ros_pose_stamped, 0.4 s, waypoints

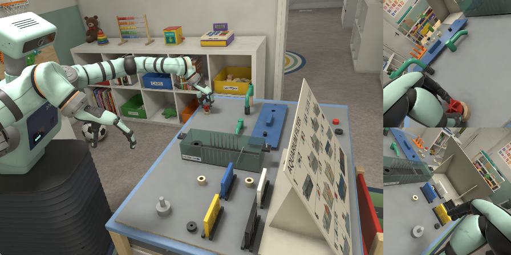R 521 -253 1003, 0 0 -100, 100 0 0, 81, tips 13 -10 103, 18 89 104, 3 90 105. L 710 293 806, 0 0 -100, -95 31 0, 11, tips 13 -22 104, 13 -55 106, 5 -37 63. Base. Camera 803 -776 1364, -14 84 -52, 99 9 -11
right_pose: {position: {x: 0.5211, y: -0.2527, z: 1.0030}, orientation: {x: 0.708, y: 0.707, z: 0.000, w: 0.000}}
right_gripper: {position: 0.0806}
right_thumb: {thumb_x: 0.0126, thumb_y: -0.0104, thumb_z: 0.1033}
right_index: {index_x: 0.0178, index_y: 0.0890, index_z: 0.1043}
right_middle: {middle_x: 0.0034, middle_y: 0.0897, middle_z: 0.1053}
left_pose: {position: {x: 0.7105, y: 0.2927, z: 0.8064}, orientation: {x: 0.589, y: -0.808, z: -0.001, w: 0.000}}
left_gripper: {position: 0.0108}
left_thumb: {thumb_x: 0.0127, thumb_y: -0.0223, thumb_z: 0.1043}
left_index: {index_x: 0.0128, index_y: -0.0549, index_z: 0.1059}
left_middle: {middle_x: 0.0054, middle_y: -0.0365, middle_z: 0.0627}
base: {forward: 0.0000, left: 0.0000, turn_left: 0.000}

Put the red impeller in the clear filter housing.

right_pose: {position: {x: 0.5207, y: -0.2533, z: 1.0030}, orientation: {x: 0.707, y: 0.707, z: 0.000, w: -0.001}}
right_thumb: {thumb_x: 0.0126, thumb_y: -0.0103, thumb_z: 0.1033}
left_pose: {position: {x: 0.7106, y: 0.2928, z: 0.8072}, orientation: {x: 0.589, y: -0.808, z: -0.001, w: 0.000}}
left_gripper: {position: 0.0047}
left_thumb: {thumb_x: 0.0126, thumb_y: -0.0274, thumb_z: 0.1044}
left_index: {index_x: 0.0128, index_y: -0.0539, index_z: 0.1049}
left_middle: {middle_x: 0.0053, middle_y: -0.0373, middle_z: 0.0623}
